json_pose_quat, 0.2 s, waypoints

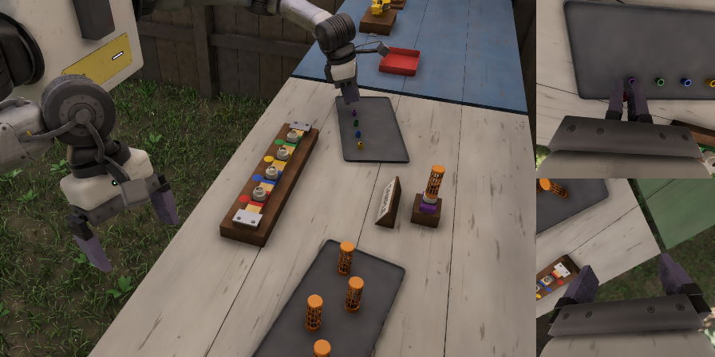R 419 -372 204, 29 -11 -95, -35 -94 0, 94. L 549 360 55, 32 6 -95, 19 -98 0, 11. Camera 728 -689 628, -28 72 -63, 93 36 0
{"right": {"position": [0.419, -0.372, 0.204], "rotation": [0.028, 0.972, -0.173, 0.153], "gripper": 0.094}, "left": {"position": [0.549, 0.360, 0.055], "rotation": [0.015, -0.982, -0.093, -0.164], "gripper": 0.011}}

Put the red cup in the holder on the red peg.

{"left": {"position": [0.533, 0.261, 0.081], "rotation": [0.008, -0.985, -0.052, -0.165], "gripper": 0.009}}
